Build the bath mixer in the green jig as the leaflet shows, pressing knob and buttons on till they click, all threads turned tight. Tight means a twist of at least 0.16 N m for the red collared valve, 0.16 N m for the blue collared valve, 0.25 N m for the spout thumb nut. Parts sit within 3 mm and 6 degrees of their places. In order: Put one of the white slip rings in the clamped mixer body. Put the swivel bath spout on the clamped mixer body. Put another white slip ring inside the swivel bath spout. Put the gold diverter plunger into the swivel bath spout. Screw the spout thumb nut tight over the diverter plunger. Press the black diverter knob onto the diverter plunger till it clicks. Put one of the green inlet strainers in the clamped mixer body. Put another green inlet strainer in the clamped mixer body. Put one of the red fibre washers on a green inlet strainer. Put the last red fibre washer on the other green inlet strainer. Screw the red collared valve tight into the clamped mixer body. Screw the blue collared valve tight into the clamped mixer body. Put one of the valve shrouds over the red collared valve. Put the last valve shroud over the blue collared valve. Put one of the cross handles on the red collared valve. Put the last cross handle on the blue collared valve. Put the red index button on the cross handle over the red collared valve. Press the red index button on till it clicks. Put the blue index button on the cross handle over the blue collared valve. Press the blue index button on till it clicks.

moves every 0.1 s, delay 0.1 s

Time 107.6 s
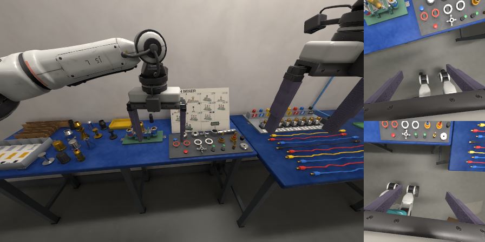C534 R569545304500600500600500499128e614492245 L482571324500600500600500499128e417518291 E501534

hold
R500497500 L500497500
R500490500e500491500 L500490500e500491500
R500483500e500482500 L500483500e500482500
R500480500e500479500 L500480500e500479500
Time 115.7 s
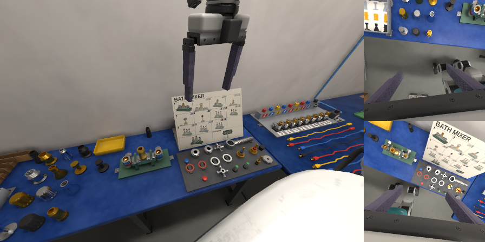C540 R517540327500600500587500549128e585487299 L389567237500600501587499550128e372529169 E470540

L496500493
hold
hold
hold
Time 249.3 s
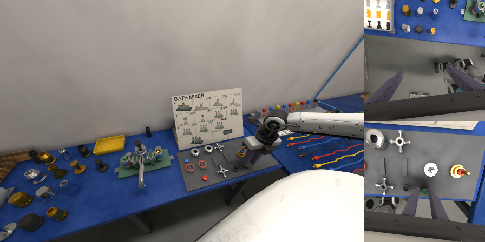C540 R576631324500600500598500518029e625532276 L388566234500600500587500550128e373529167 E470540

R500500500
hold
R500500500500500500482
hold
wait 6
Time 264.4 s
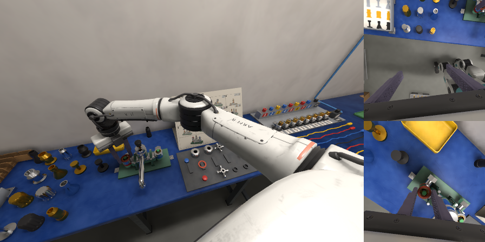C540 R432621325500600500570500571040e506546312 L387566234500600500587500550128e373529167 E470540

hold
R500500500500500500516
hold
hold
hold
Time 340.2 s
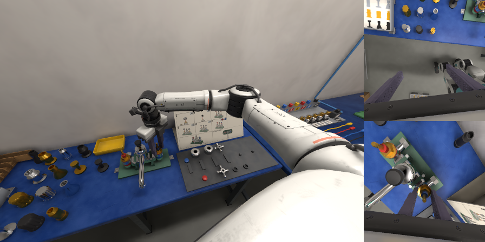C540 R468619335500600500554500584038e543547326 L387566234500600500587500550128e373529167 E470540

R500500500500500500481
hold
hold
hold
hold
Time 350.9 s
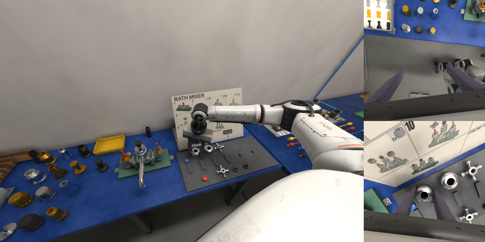C540 R515633342500600500594500466048e585554318 L388566234500600500587500550128e373529167 E470540

R495462499
R490459498
R485460496
R479463495
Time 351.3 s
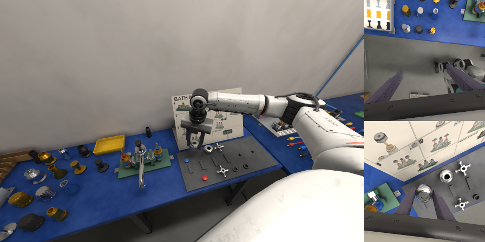C540 R510616341500600501594501466048e583549320 L387566234500600500587500550128e373529167 E470540

R474467495
R468472494
R464476492e466491511
R458480491e461491510
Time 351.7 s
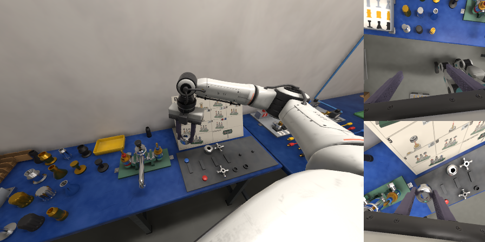C540 R497603339500600500594500466048e570545325 L387566234500600500587500550128e373529167 E470540

R454483490e455491509
R453485489
R452484490
R451484490
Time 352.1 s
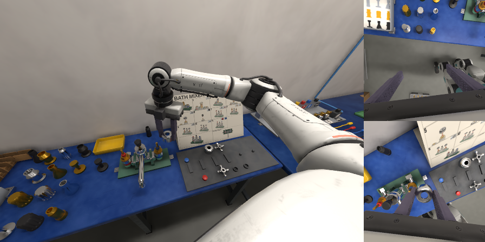C540 R476595334500600500594500466048e550540327 L388565234500600500587500550128e373529168 E470540

R451485489
R451485489
R452485490
R453488490
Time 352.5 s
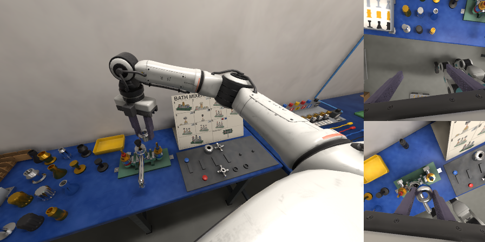C540 R455588329501600500594499466048e528536324 L387565234500600500587500550128e373529168 E470540

R455492491
R461499492
R467507493
R475517495
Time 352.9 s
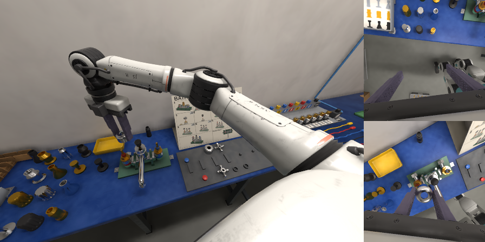C540 R437587326501600500594499466048e510533315 L388565234500600500587500550128e373529168 E470540

R483524497
R491530499
R497533500
R500530501
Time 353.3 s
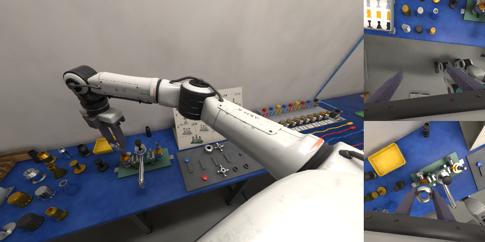C540 R432600325500600500594500466048e506539313 L388565234500600500587500550128e373529168 E470540

R500524501
R500516500
R500511500
hold
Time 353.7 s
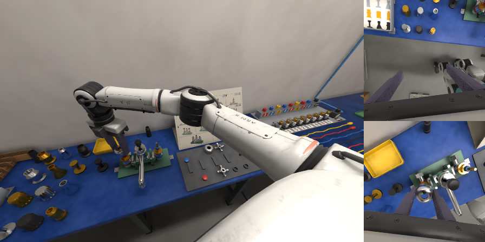C540 R432608325500600500594500466048e506543313 L387565234500600500587500550128e373529167 E470540

R500502500
hold
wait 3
R500501500
R500503500
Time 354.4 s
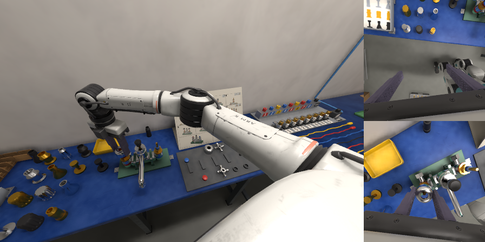C540 R432609325500600500594500466048e506543313 L387565234500600500587500550128e373529168 E470540

R500505500
R500505500
R500505500
R500505500
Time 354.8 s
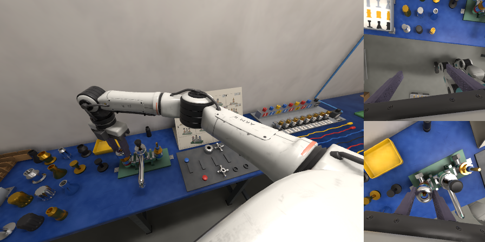C540 R432611325500600500594500466048e506544313 L387565234500600500587500550128e373529168 E470540

R500505500
R500506500
R500506500
R500505500
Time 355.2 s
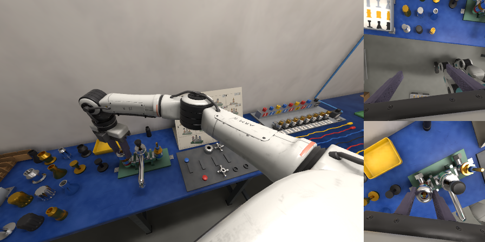C540 R432614325500600500594500466048e506546312 L387565234500600500587500550128e373529168 E470540

R500505500
R500506500
R500506500
R500505500
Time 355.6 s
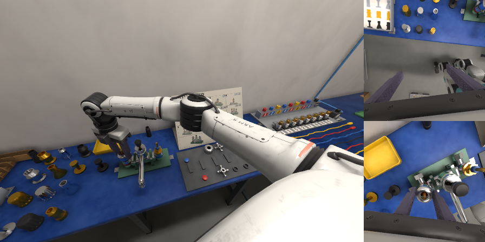C540 R432616325500600500594500466048e506547312 L387565234500600500587500550128e373529168 E470540

R500505500
R500505500
R500505500
R500506500
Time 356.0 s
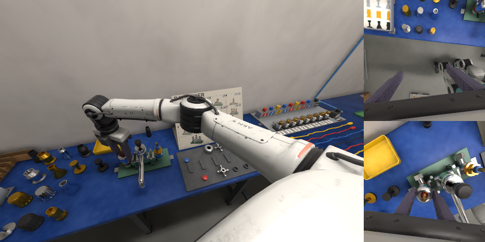C540 R432618325500600500594500466048e506548312 L387565234500600500587500550128e373529168 E470540

R500505500
R500503500
hold
hold
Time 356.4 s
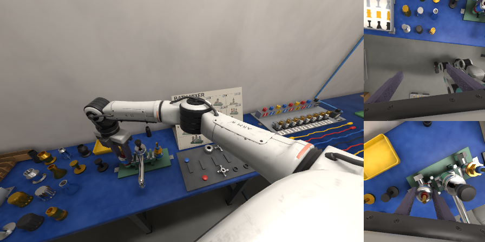C540 R432620325500600500594500466048e506549312 L388565234500600500587500550128e373529168 E470540

R500500500500500500516
hold
hold
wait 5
R500490500
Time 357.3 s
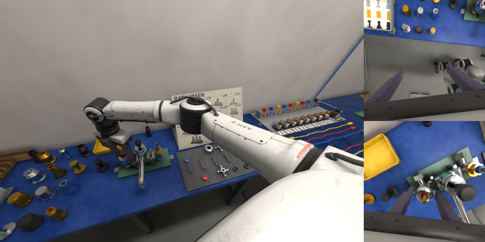C540 R432620325500600500594500466064e506549312 L387565234500600500587500550128e373529168 E470540

R500478500
R500467500
R501460500
R501457500
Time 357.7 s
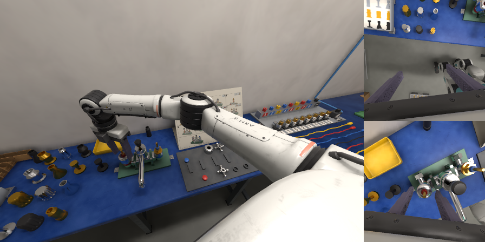C540 R432609325500600501594500466064e507542313 L387565234500600500587500550128e373529168 E470540

R502458500
R508465501
R515472504
R526481507499501500500
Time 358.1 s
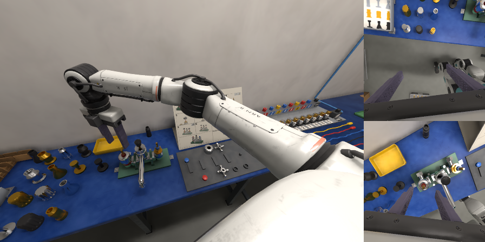C540 R435592325500600501594500467064e510534315 L387565234500600500587500550128e373529168 E470540

R535488508
R544497510500502499500e541507520
R549504511500503499500
R551509512499503500500
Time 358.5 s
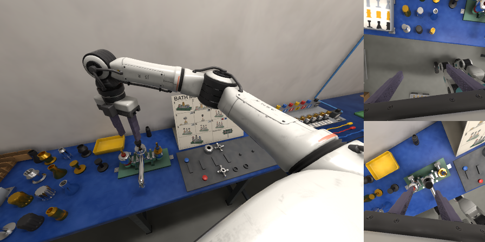C540 R451588329500600501593501464064e528536324 L387565234500600500587500550128e373529167 E470540

R552511512499503500500
R552512512499503499500
R551512511500503499500
R551512511500503499500
